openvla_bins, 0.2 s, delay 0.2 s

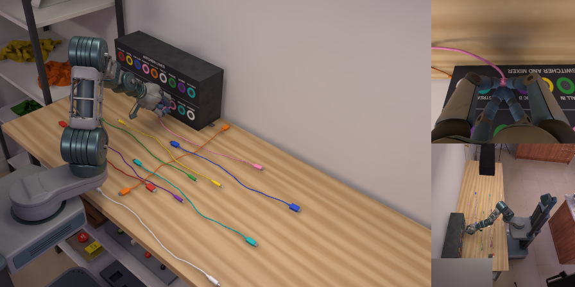R -202 -157 1720, 47 22 85, -17 -93 33, 13, tips 0 -21 156, 21 0 156, 0 11 158, -6 0 157. Base. Camera 1026, 5 -79 -62

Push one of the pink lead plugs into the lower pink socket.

130 127 129 127 128 128 0 128 128 128 128 128 128 128 128 128 128 128 128 128 128 128
